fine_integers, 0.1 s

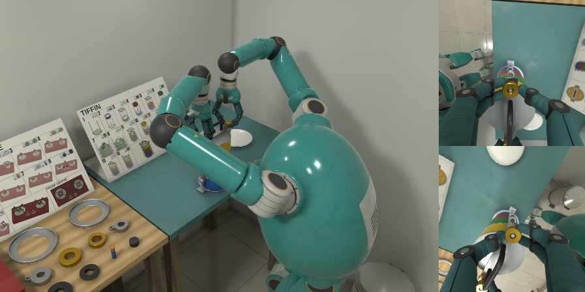R 346 -148 1107, 0 -1 -100, -98 -20 0, 18, tips 0 -18 144, 12 17 146, -12 17 146. L 392 -14 1106, 1 -1 -100, 94 -33 1, 18, tips 0 18 144, 12 -17 146, -12 -18 146. Base. Camera -192 1120 1945, 34 -75 -57, -91 -41 0
34550,-14790,110700,24313,-19785,84,1835,0,-1814,14428,1151,1734,14596,-1151,1729,14559,39205,-1405,110581,25552,18050,77,1823,0,1777,14424,1152,-1725,14578,-1152,-1787,14555,0,0,0

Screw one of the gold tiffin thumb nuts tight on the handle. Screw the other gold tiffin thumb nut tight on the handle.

34530,-14863,110802,19080,-24878,135,374,0,-808,14125,1152,872,14276,-1151,956,14327,39050,-1471,110590,29069,11666,22,323,0,442,13924,1152,-678,14278,-1152,-698,14216,2,-7,0
